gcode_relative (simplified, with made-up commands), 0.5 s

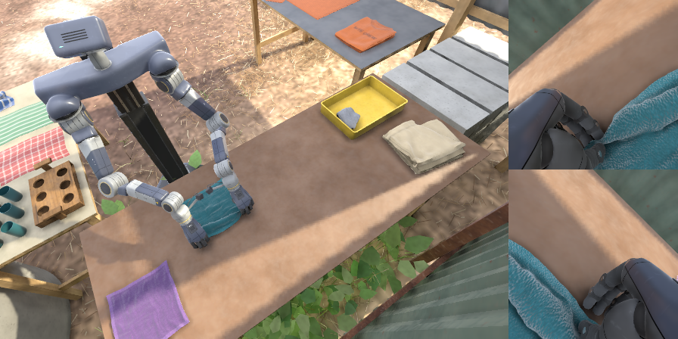R 655 -2 817, 2 0 -100, 99 12 2, 14, tips 15 33 124, 21 62 125, 4 62 125, -12 62 122, -27 64 109. L 634 210 814, 3 0 -100, -100 -7 -3, 1, tips 16 -42 122, 21 -57 125, 4 -57 124, -13 -53 122, -27 -56 109. Base. Camera 1148 82 1959, -50 22 -84, 52 85 -9

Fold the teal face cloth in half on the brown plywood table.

T1 G91 G1 X6.0 Y0.8 Z8.6 A0.0 B0.0 C0.0 S23.4
T1 M100 (thumb) -0.1 -1.6 0.5
T1 M100 (index) 0.0 1.4 0.3
T1 M100 (middle) 0.0 2.9 0.2
T1 M100 (ring) 0.0 1.9 0.0
T1 M100 (little) -0.1 3.3 0.0
T2 G91 G1 X0.0 Y0.0 Z0.0 A0.0 B0.0 C0.0 S0.0
T2 M100 (thumb) 0.3 -1.2 0.3
T2 M100 (ring) 0.0 0.9 0.0
T2 M100 (little) -0.2 1.2 0.0
